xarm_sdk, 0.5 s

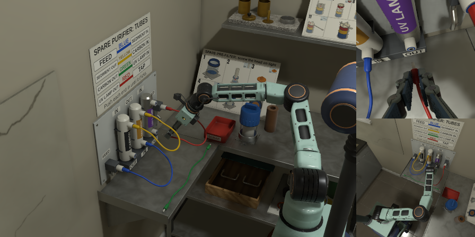R 652 -223 119, 54 3 -84, 4 -100 -1, 14. Base. Camera -30 1148 1189, 36 -76 -54, -90 -43 0
arm.set_servo_cartesian([652.0, -223.4, 119.1, -179.3, -33.0, 1.9])
arm.set_gripper_position(83)
base.move(0.0, 0.0, 0.0)

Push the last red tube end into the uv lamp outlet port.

arm.set_servo_cartesian([665.0, -224.2, 121.1, -179.6, -33.5, -1.8])
arm.set_gripper_position(0)
base.move(-0.1, 0.0, 0.0)
